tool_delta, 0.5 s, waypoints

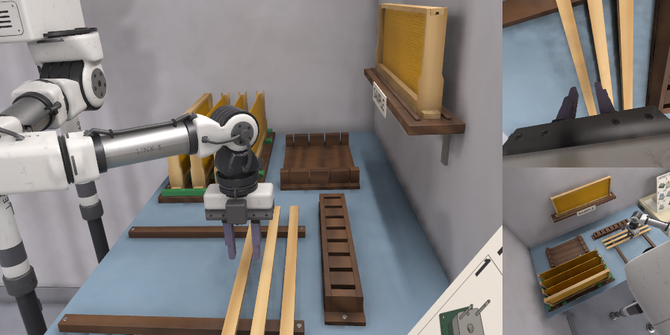R -43 405 637, 0 100 0, 99 0 -12, 32. Base. Camera 458, -3 36 93, 100 7 0

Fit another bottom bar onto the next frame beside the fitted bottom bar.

R500498530500500501500 B500500500
